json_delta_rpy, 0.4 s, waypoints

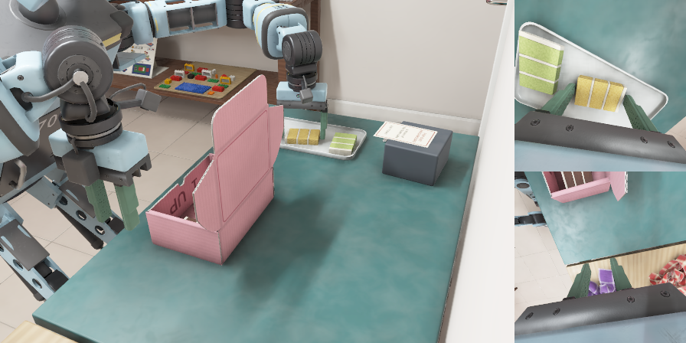R 534 -292 198, 0 1 -100, 100 1 0, 36. L 559 312 23, 0 0 -100, -97 -25 0, 88. Base. Camera 942 -665 583, -39 75 -54, 90 43 -5

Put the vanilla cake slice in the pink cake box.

{"right": {"position": {"x": 0.2, "y": 0.0, "z": -0.3}}, "left": {"position": {"x": 0.9, "y": 0.2, "z": -0.1}, "rotation": {"roll": 0.0, "pitch": -0.1, "yaw": 0.0}, "grip": 0.63}, "base": {"forward": -0.1, "left": 0.0, "turn_left": 0.0}}
